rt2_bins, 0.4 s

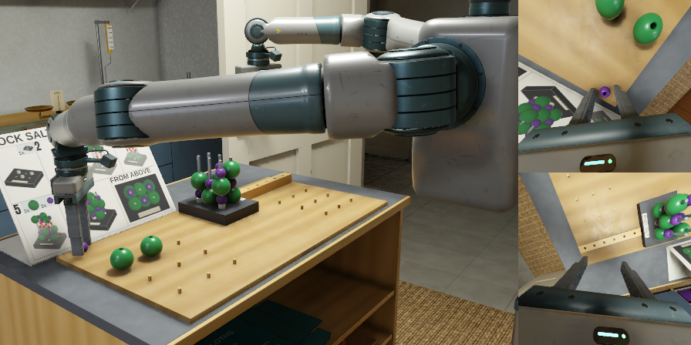R 750 -259 215, 0 0 -100, 42 91 0, 80. L 782 339 30, 0 0 -100, -64 77 0, 44. Base. Camera -219 942 502, 61 -75 -27, -78 -63 -2

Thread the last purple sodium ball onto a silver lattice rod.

0 128 128 128 128 128 128 96 128 128 129 127 127 128 213 128 128 128
